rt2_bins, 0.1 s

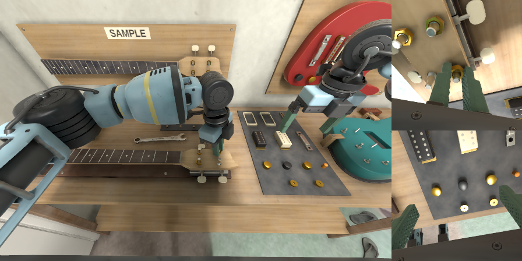R 479 -309 1016, 0 0 -100, -1 -100 0, 110. L 466 -71 927, -9 -15 -98, 82 -57 1, 16. Base. Camera 200 0 1296, 69 0 -72, 1 -100 0

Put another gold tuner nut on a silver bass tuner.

0 128 128 128 128 128 128 2 128 128 128 128 128 88 255 128 128 128
